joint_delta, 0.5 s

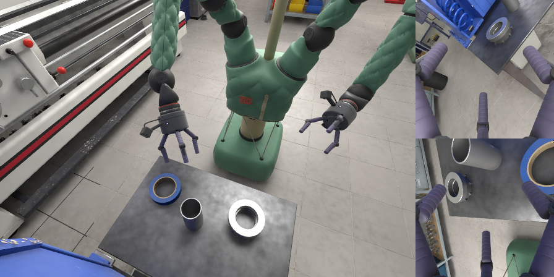R joints 4 39 2 93 45 20 117, 704 -116 158, 53 47 -71, 34 -88 -34, 102. L joints 38 2 39 120 114 62 -16, 489 250 175, 88 -43 -20, -47 -84 -26, 102. Torso joints 8. Camera 976 88 661, -58 -26 -77, -38 92 -2

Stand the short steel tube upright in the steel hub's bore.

R440673424301223562856501 L501500500500499501500500
